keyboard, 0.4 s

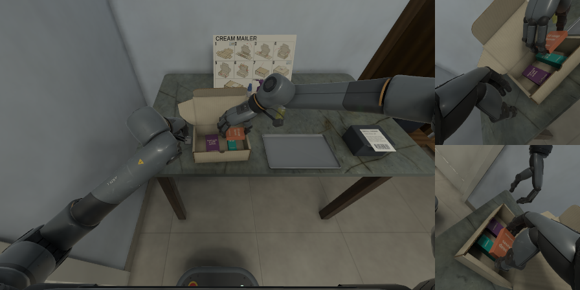R 66 473 460, -1 98 21, -100 1 -7, 65, tips 17 6 124, 27 87 125, 6 87 125, -16 81 121. L -128 464 402, -1 100 6, -15 6 -99, 35, tips 17 -21 123, 26 -72 124, 6 -73 125, -15 -73 121. Base. Head 0 50. Camera 1332, 0 77 64, 100 0 0

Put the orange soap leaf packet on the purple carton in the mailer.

R> a68 f4 w6 x15 L> x1
